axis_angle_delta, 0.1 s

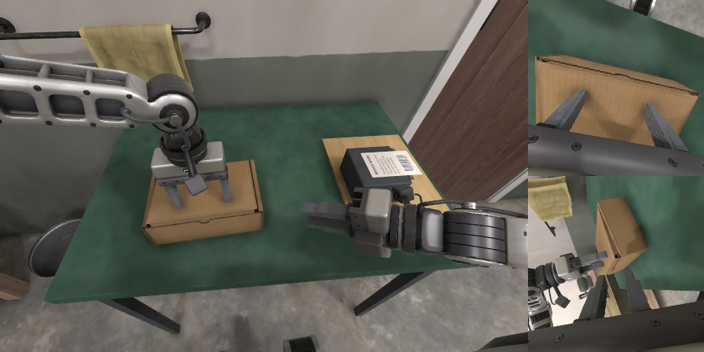R 313 -122 127, 49 78 -39, -19 -34 -92, 26. L 398 72 98, -4 0 -100, -2 100 0, 83. Base. Head -8 50. Camera 116 -11 484, 64 -9 -76, -14 -99 0

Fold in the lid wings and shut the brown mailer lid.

right position: 0.0 -1.1 -0.2; rotation: 0.25 0.04 -0.97 0.9
left position: 0.0 0.0 -0.3; rotation: -0.17 -0.99 0.01 0.7
base: 0.0 0.0 0.0
